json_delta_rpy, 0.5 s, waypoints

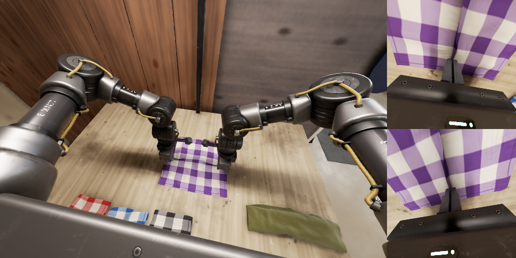R 435 -54 833, 0 0 -100, 100 0 0, 2. L 433 177 833, 0 1 -100, -100 -1 0, 2. Base. Camera 125 14 1447, 63 12 -77, 18 -98 0

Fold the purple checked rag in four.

{"right": {"position": {"x": 0.0, "y": 0.0, "z": 20.0}, "rotation": {"roll": 0.2, "pitch": 0.1, "yaw": 0.2}, "grip": 0.00}, "left": {"position": {"x": 0.0, "y": 0.0, "z": 20.0}, "rotation": {"roll": -0.6, "pitch": 0.3, "yaw": 0.0}, "grip": 0.01}}
